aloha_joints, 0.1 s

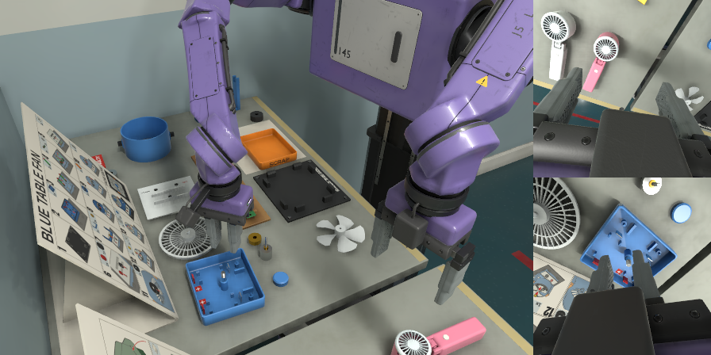R joints 106 -5 50 70 -37 -71 -133, 520 42 98, -1 -1 -100, -53 85 0, 27. L joints 164 17 -9 123 -10 -46 16, 410 334 207, 0 0 -100, 0 -100 0, 94. Torso joints 785. Base. Camera 813 514 668, -50 -61 -61, -77 64 0
[2.854, 0.300, -0.157, 2.149, -0.175, -0.802, 0.272, 1.00, 1.849, -0.080, 0.874, 1.226, -0.641, -1.242, -2.315, 0.29, 0.785, 0.000, 0.000, 0.000]

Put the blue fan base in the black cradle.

[2.855, 0.300, -0.157, 2.150, -0.174, -0.803, 0.273, 1.00, 1.737, -0.135, 0.924, 1.044, -0.677, -1.301, -2.595, 0.29, 0.785, 0.000, 0.000, 0.000]
